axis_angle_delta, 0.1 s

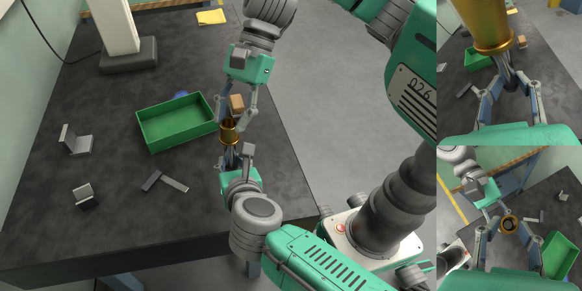R 520 -103 258, 47 36 -81, 62 -79 0, 34. L 525 -93 143, -10 -90 -43, -99 12 -1, 25. Camera 621 255 637, -13 -63 -77, -96 28 -7

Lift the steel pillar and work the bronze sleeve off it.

right position: -0.1 0.1 1.6; rotation: 0.80 -0.59 -0.12 0.7; gripper: 0.0
left position: -0.1 0.0 -0.6; rotation: 0.93 0.32 0.19 0.6; gripper: 0.0
